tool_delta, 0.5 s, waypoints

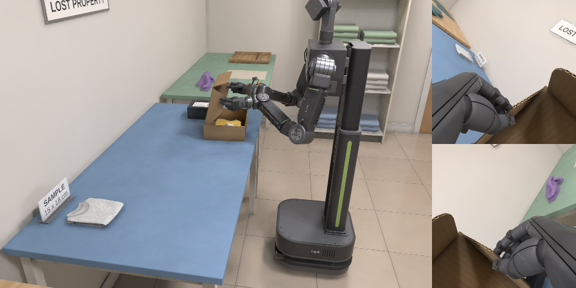R 61 601 2047, -98 -1 -18, -18 0 98, 0, tips 13 34 105, 21 46 105, 4 47 105, -9 36 47, -18 35 43. L 27 599 1810, -89 -1 45, 45 0 89, 2, tips 12 -35 104, 18 -48 107, 5 -51 103, -9 -36 47, -18 -35 43. Base. Camera 821, 0 42 91, 100 1 0

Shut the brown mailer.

R494496495501499500500t503519492i497491496m500489494r500499500l500500500 L493503495499499500498t501487495i499516494m500499500r500501500l500500500 B500500500
